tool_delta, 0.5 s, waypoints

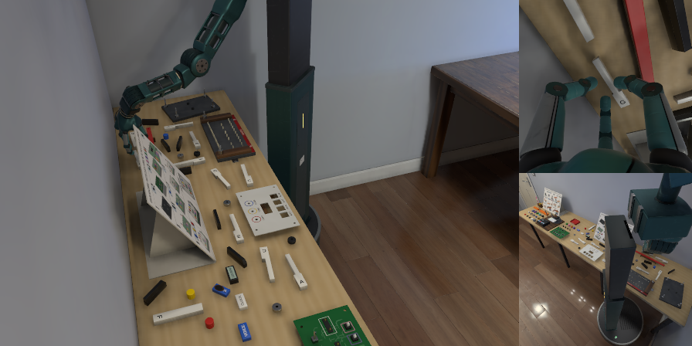R -513 903 1469, 0 100 0, 81 0 -58, 30, tips 0 -23 152, 20 12 152, -20 12 153. Base. Camera 954, -2 58 82, 100 3 0

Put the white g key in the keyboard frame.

R500498531500500501501t500500500i501500500m499500500 B500500500
